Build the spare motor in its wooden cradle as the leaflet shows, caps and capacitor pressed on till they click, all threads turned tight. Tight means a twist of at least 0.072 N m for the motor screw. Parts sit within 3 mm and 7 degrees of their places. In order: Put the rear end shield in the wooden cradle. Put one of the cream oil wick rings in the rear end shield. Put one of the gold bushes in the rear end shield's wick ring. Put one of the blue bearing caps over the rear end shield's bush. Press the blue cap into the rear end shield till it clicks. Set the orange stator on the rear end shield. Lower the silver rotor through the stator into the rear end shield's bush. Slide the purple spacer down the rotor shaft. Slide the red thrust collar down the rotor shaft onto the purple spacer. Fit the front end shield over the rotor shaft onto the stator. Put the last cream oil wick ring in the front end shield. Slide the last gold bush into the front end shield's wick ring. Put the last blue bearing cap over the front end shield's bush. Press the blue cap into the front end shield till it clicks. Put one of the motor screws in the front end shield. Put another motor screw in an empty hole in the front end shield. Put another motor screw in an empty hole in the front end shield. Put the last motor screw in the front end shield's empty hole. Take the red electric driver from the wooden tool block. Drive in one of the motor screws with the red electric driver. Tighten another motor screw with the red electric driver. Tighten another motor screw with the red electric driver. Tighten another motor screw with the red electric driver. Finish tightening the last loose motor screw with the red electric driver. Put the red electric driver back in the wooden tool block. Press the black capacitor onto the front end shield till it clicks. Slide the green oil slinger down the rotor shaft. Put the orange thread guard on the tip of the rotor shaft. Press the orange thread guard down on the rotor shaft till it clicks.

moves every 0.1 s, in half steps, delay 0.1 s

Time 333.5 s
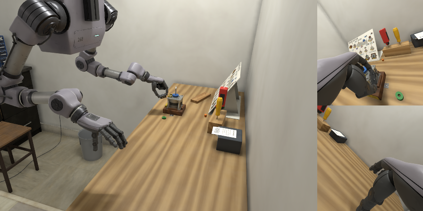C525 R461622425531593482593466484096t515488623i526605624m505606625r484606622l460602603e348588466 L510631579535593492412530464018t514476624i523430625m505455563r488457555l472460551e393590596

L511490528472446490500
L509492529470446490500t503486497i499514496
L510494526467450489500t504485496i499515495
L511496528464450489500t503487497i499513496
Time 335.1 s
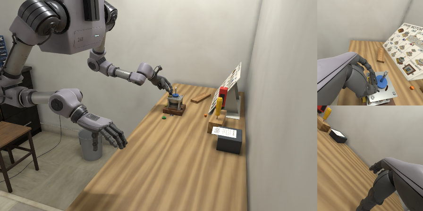C525 R461622425531593482593466484096t515488623i526605624m505606625r484606622l460602603e348588466 L522632598563574477477490403020t515477624i523429625m505455563r488457556l472460551e408592606

hold
hold
L502500499502500509500
L503498500503500519500
L504496499503500524500t501493499
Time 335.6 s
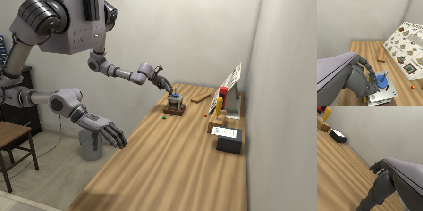C525 R461622425531593482593466484096t515488623i526605624m505606625r484606622l460602603e348588466 L522632598559578478478490403020t515477624i523429625m505455563r488457556l472460551e410593606

L504498499504500526500t501494499r500501500
L504500499504500526500
L505500496503500521500
L504502499502500514500
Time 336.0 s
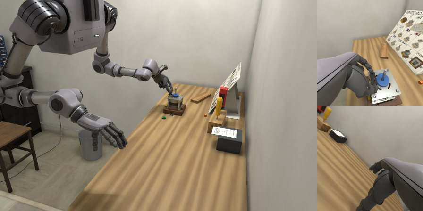C525 R461622425531593482593466484096t515488623i526605624m505606625r484606622l460602603e348588466 L522632597546586480480488403020t515477624i523430625m505455563r488458556l472460551e415595605

L500506500
L498508501
L498506501
L503504500
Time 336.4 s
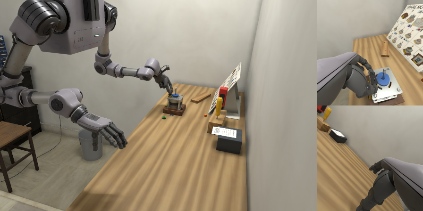C525 R461622425531593482593466484096t515488623i526605624m505606625r484606622l460602603e348588466 L522633597542589480480488403020t515477624i523430625m505455563r488458556l472460551e418596603

L507502502
L508502503
L505500503502500499500
L500502503501500492500
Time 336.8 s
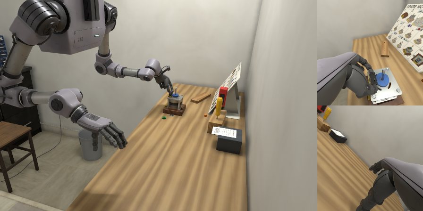C525 R461622425531593482593466484096t515488623i526605624m505606625r484606622l460602603e348588466 L524634598542588481480488403020t515478624i523430625m505455563r488458556l472460551e419596604

L497504503501500483500t501492498i500505499
L494504502501500480500t500491498
L493506501501498480500t501488498i500506499
L493508501501498480500t501487497i500508498
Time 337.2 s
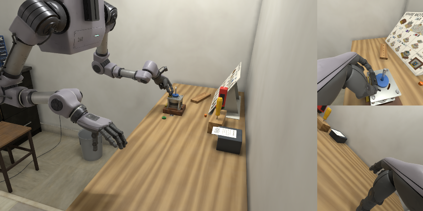C525 R461622425531593482593466484096t515488623i526605624m505606625r484606622l460602603e348588466 L523634598553583481479491403020t514478624i522431625m505455563r488458556l472460551e414595603

L493508501503500482500t501485497i499510498
L493506501501500489500t501483496i499511497r500499499l500500499
L494506500t502482496i499513497
L496506501
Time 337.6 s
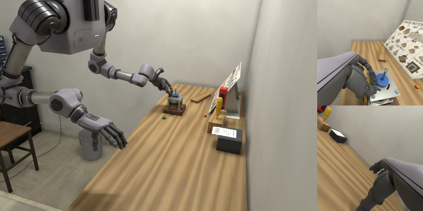C525 R461622425531593482593466484096t515488623i526605624m505606625r484606622l460602603e348588466 L523634597560578482479494403019t514477624i522431625m505455563r488457556l472460551e410595602

L496508501
hold
hold
hold
L498502501t501487497i499510497
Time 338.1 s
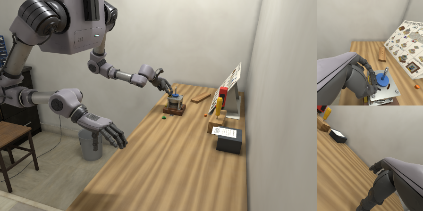C525 R461622425531593482593466484096t515488623i526605624m505606625r484606622l460602603e348588466 L522635597560578482479494403019t514477624i522431625m505455563r488457555l472460551e409594602

L500498500t501490498i499507498
Lt501492499i500505499
L501498502501500502500t501495499i500503499
L501498502505500512500t501497500i500501500m500501502r500501502l500501502
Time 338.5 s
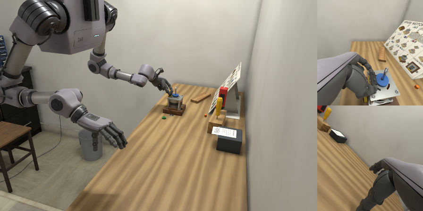C525 R461622425531593482593466484096t515488623i526605624m505606625r484606622l460602603e348588466 L522634597560578482479494402020t514477624i523430625m505455563r488457555l472460551e409595602

L503496500509500522500m500501503r500502503l500501503
L504496499509500529500m500501503r500502504
L504496499509500529500m500501503l500501502
L502496499509500529500
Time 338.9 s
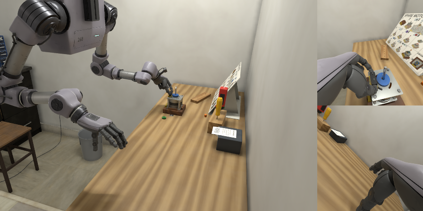C525 R461621425531593482593466484096t515488623i526605624m505606625r484606622l460602603e348588466 L522634597547587486479496402020t515478624i523429626m505456566r488459559l473461553e414597600

L502498499511500528500r500500501
L504498499511500530500t501495499i500504499
L506498498511500528500t500495499
L504498499506500519500
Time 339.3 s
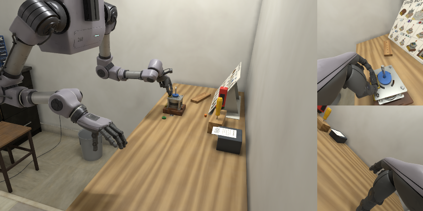C525 R461622425531593482593466484096t515488623i526605624m505606625r484606622l460602603e348588466 L522634597527596493480499402019t515477624i523429625m505457568r488459560l473462554e425601594

hold
hold
hold
L500500500503500497500t501494499i500505499
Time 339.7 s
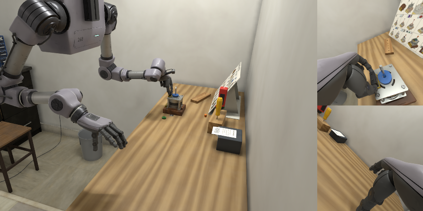C525 R461622425531593482593466484096t515488623i526605624m505606625r484606622l460602603e348588466 L522633597523597494480499402019t514477624i523429625m505457568r488459560l473462554e427601593

L498502501505500496500t501491499i499508499m500499499r500500499
L497504500505500496500t501491498m500499498r500499498l500499498
L497506500505500496500m500500497r500499497
L497508500t501488498i499510498m500500497
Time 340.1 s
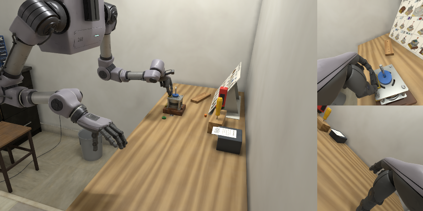C525 R461622425531593482593466484096t515488623i526605624m505606625r484606622l460602603e348588466 L522634597525597497480502402019t514477624i523430626m505456566r488458559l473461553e426601592

L497510500t502486497i499512497r500499498l500499499
Lt502484496i499514496m500499498l500499499
Lt502483496i499516496
Lt502481495i499517495r500500499
Lt502480495i498518495
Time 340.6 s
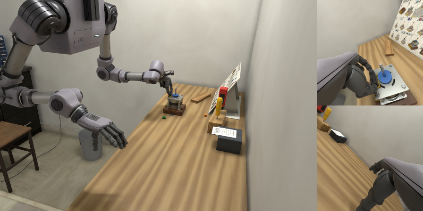C525 R461622425531593482593466484096t515488623i526605624m505606625r484606622l460602603e348588466 L522634597527596498480503402018t514476624i522430625m505455563r488457556l472460551e425602591

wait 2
L499508498500500503500t504465486i497532486m500500501r500500501
L499508498500500506500t508448471i496548470
L499512498501500507500t509444464i495553462
L497514500501500507500t510444464i495554462
L497518503t511446465i495555462m500500499r500500499
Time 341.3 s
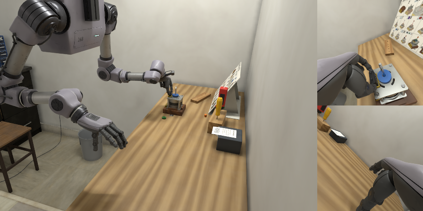C525 R461621425531593482593466484096t515488623i526605624m505606625r484606622l460602603e348588466 L522635597524597498480503402016t513473623i523429625m505455564r488457557l472460551e426602590

L498520507t511450468i495559461
Lt511450467i495558463
L497518508
hold
hold
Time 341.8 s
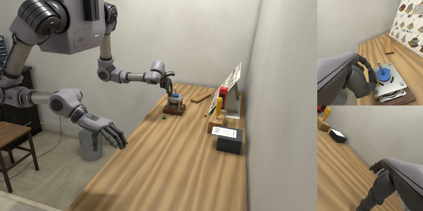C525 R461621425531593482593466484096t515488623i526605624m505606625r484606622l460602603e348588466 L522635596524597498481502402014t513469622i523425623m505455563r488457556l472460551e426602589

L498518507504502507500
L498518507506502510500
L498520507506502510500
L498522507506500510500
L498526507
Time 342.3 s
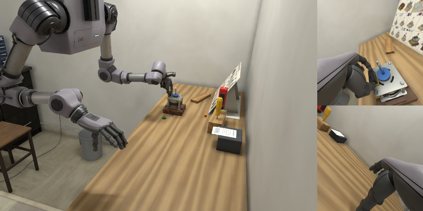C525 R461621425531593482593466484096t515488623i526605624m505606625r484606622l460602603e348588466 L522635596520598500480504402014t513469622i523425623m505455563r488457556l472460551e428603587

L495528507i495558465
hold
hold
hold
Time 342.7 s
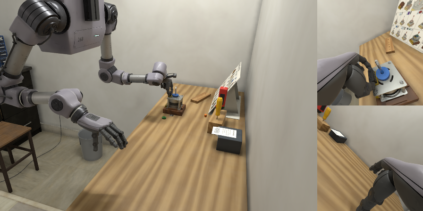C525 R461621425531593482593466484096t515488623i526605624m505606625r484606622l460602603e348588466 L522636596518598502481506402014t513469622i523425622m505455563r488457556l472460551e429603585

L495524510500502506500
L495524510501502507500
L494526508501502507500
L494528508501502507500
L494530508
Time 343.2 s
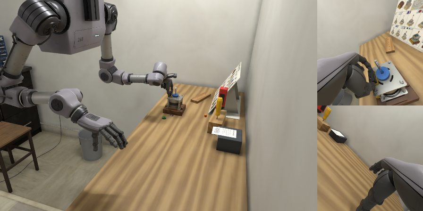C525 R461621425531593482593466484096t515488623i526605624m505606625r484606622l460602603e348588466 L522636596517599502480506402014t513469622i523425622m505455563r488457556l472460551e429603585

L491528508500500506500
hold
hold
L492526509t510453469i494560466
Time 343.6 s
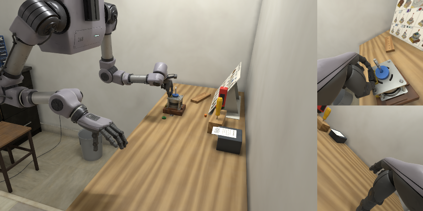C525 R461621425531593482593466484096t515488623i526605624m505606625r484606622l460602603e348588466 L522637595516599502481505402013t513467621i523423622m505455563r488457556l472460551e429603585

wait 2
L495516507
L498508504
L500500503
L501496502
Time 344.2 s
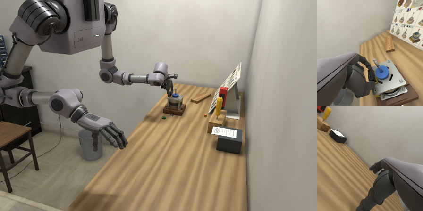C525 R461621425531593482593466484096t515488623i526605624m505606625r484606622l460602603e348588466 L522637595515599502481505402012t512466621i523422622m505455563r488457556l472460551e430603584

L503496503i494562464
hold
hold
L501500502500500500500
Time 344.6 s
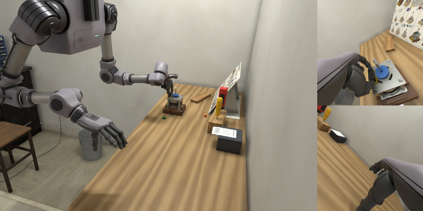C525 R461621425531593482593466484096t515488623i526605624m505606625r484606622l460602603e348588466 L522637595514599502481505402012t512464621i523421623m505455563r488457556l472460551e431604584

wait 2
L501498504t510457471i494564463
Lt509460475i494560469
L502498506500504500500t504480492i497532493
L502498506500506500500t500500499i500500501
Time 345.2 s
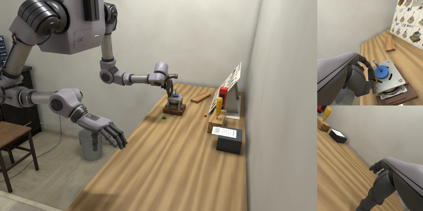C525 R461621425531593482593466484096t515488623i526605624m505606625r484606622l460602603e348588466 L522637594514599502482505402011t512464621i524420623m505455563r488457556l472460551e431604583

L504498505500506500500t500499499i500498500
Lt500497498
Lt500497499i500498499
L500498503t501499499i500498500
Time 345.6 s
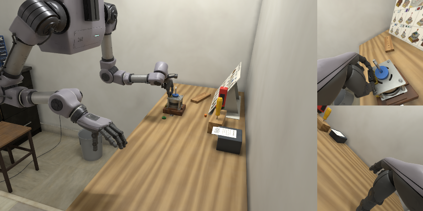C525 R461621425531593482593466484096t515488623i526605624m505606625r484606622l460602603e348588466 L523636595514599502479505402016t511468621i524419623m505455563r488457556l472460551e431603584

Lt501503500i500495501m500501502r500501502l500501501
Lt503510502i500496502m500501505r500501505l500501504
Lt504516503i500498502m500502507r500503506l500501504
Li500501501m500501507r500502506l500501505
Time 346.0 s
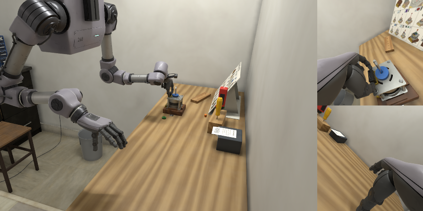C525 R461621425531593482593466484096t515488623i526605624m505606625r484606622l460602603e348588466 L523636595514599502479505402022t512472622i524415624m505456565r488458558l472461553e431603585

L497496500t501507501i500502501m500500506r500501505l500501504
L496490501500498500500i500503500r500500504l500501503
L491482502i500503500m500499502l500501502
L488474505i500503500m500500501
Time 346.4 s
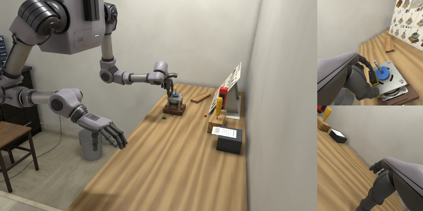C525 R461622425531593482593466484096t515488623i526605624m505606625r484606622l460602603e348588466 L522635595514599502479505402033t515485624i524416626m505457573r489460565l473462558e431603585

L488470505i500503500m500500501
L494470502i500503500
L500478500i500503500
hold
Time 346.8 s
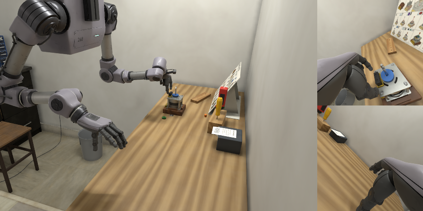C525 R461622425531593482593466484096t515488623i526605624m505606625r484606622l460602603e348588466 L520630596514599502480505402032t515485624i523420625m505457574r489460566l473463559e430603587

hold
Li500501500
hold
L500500500
hold
L497500500
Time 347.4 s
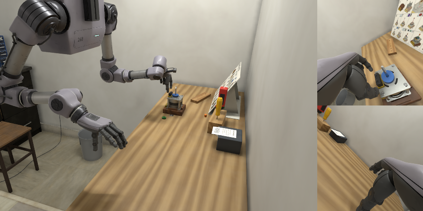C525 R461622425531593482593466484096t515488623i526605624m505606625r484606622l460602603e348588466 L520628596514599502480505402030t515485624i523422625m505456574r489460566l473463559e431603587

hold
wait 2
Li500499500
Lt500504501i501494501
Lt500513502i502485502
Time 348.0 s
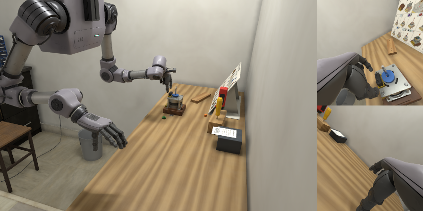C525 R461622425531593482593466484096t515488623i526605624m505606625r484606622l460602603e348588466 L520628596514599502480505402031t515485624i523422626m505456574r489460566l473463559e430603587

Lt500522500i502478500
Lt500522498i502480498
Lt500515497
hold
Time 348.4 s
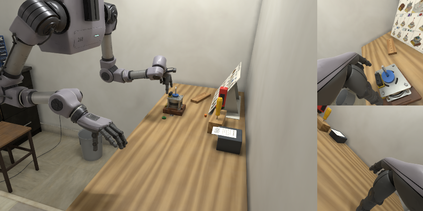C525 R461622425531593482593466484096t515488623i526605624m505606625r484606622l460602603e348588466 L520628596514599502480505402066t515508624i526398625m505456574r489460566l473463559e430603587

hold
hold
L500488497501510502500t500498501i500502501
L499474493501522502500t500494501i499506500
L498462486501536502500t500491501i499509500
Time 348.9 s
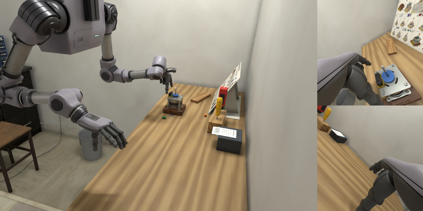C525 R461622425531593482593466484096t515488623i526605624m505606625r484606622l460602603e348588466 L520628596514599502477505403070t515512623i526397625m505456574r489460566l473463559e430603587

L494458476503544503500t500489501i499510500
L491460457504554502500t500489501i499509497
L488470441504558502500i499510492
L486484432504562505500t500496496i499510488
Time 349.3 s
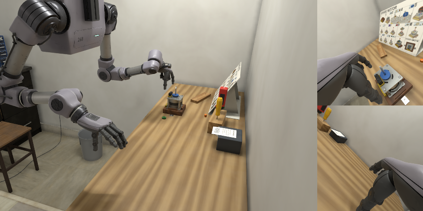C525 R461622425531593482593466484096t515488623i526605624m505606625r484606622l460602603e348588466 L519619591512599500449506414051t515499626i524410625m505456574r489460566l473463559e426603587

L485498431504564505500t500494492i499509487
L487516434503564503500t500492488i499509492
L490534443503562503500t500491486
L493552458503562503500t500490491
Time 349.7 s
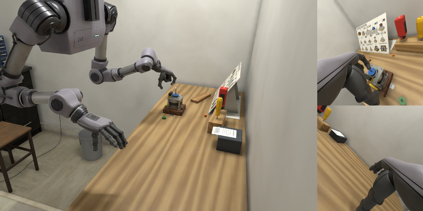C525 R461622425531593482593466484096t515488623i526605624m505606625r484606622l460602603e348588466 L516619575509600498414507449033t515489615i523425610m505456574r489460566l473463559e414602575

L496566474503564503500t500492497
L496572490503564503500t501492500i499511496m500500499r500500499l500500499
L498576494504564505500t500498499i500502500m500500501r500500501l500500501
L499576496504562505500t500497498i500503499m500501500r500500501l500500501
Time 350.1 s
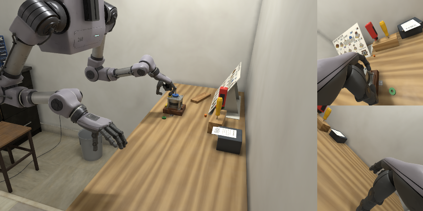C525 R461622425531593482593466484096t515488623i526605624m505606625r484606622l460602603e348588466 L515630570506600498401505486022t515480610i523429609m505456574r489460566l473463559e410600584

L500574497503560503500t500499499i500496502m500500501
L500568500501556504500
L500562500501550504500
L502548499501540502500
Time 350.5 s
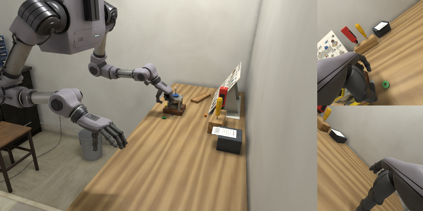C525 R461622425531593482593466484096t515488623i526605624m505606625r484606622l460602603e348588466 L515645569502600499404503529019t516477608i523430610m505457575r489460567l473463560e412597598

L499540498501534502500
L499532498501526502500
L500520500501518502500
L502512499
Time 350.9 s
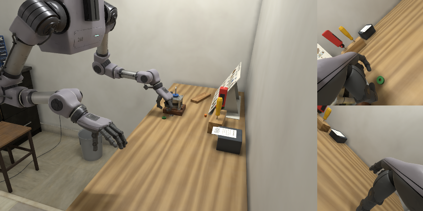C525 R461622425531593482593466484096t515488623i526605624m505606625r484606622l460602603e348588466 L515654569501600500415501553019t516477608i523429610m505457575r489460567l473463560e417596603

L500504500
hold
hold
L500512494
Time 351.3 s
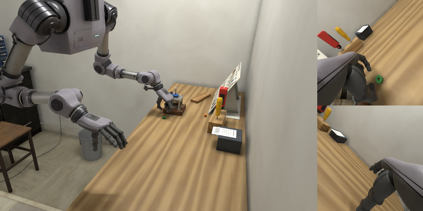C525 R461622425531593482593466484096t515488623i526605624m505606625r484606622l460602603e348588466 L515655569501600500416500555019t516477608i523429610m505457575r489460567l473463560e417596603

L501526489
L499534487498500501500
L499534490
L502532496
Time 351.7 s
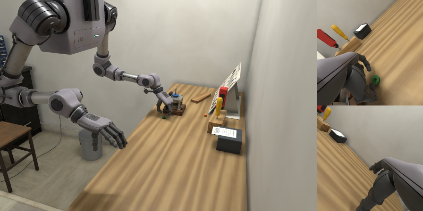C525 R461622425531593482593466484096t515488623i526605624m505606625r484606622l460602603e348588466 L515660567500600500416500555019t516477608i523429610m505457575r489460567l473463560e417598599

L502528499
L500520500
L498514501
L500508500
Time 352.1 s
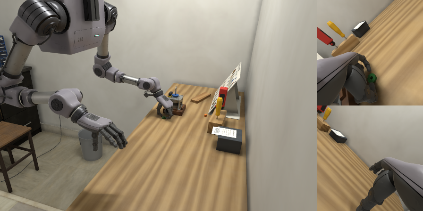C525 R461622425531593482593466484096t515488623i526605624m505606625r484606622l460602603e348588466 L515666567500600499416500555019t516477608i523429610m505457575r489460567l473463560e418599596

hold
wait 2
Lt500498500i500502500
Lt500495500i500505500
Li499509500
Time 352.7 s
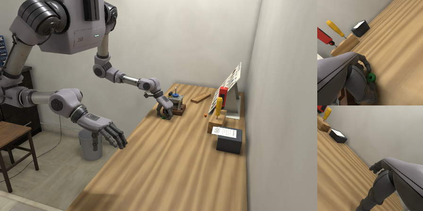C525 R461622425531593482593466484096t515488623i526605624m505606625r484606622l460602603e348588466 L515666567500600499416500555019t516477608i523430610m505457575r489460567l473463560e418599596

Lt500494500i500505500
Lt500494500i500505500
Lt500502499i500502498m500500499r500500499l500500499
L498502501t501502499i500504498m500500497r500500497l500500497
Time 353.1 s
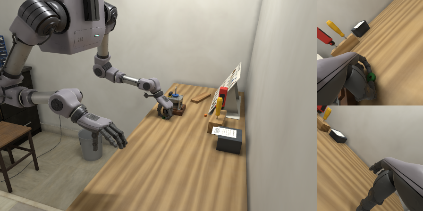C525 R461622425531593482593466484096t515488623i526605624m505606625r484606622l460602603e348588466 L515666567500600499416500555011t515472609i522436610m505457575r489460567l473463560e418599596

hold
L500502500t501497499i500503499m500500497r500500497l500500497
L500502500t500496499m500500497r500500497l500500498
L499504498m500500497r500500497l500500498
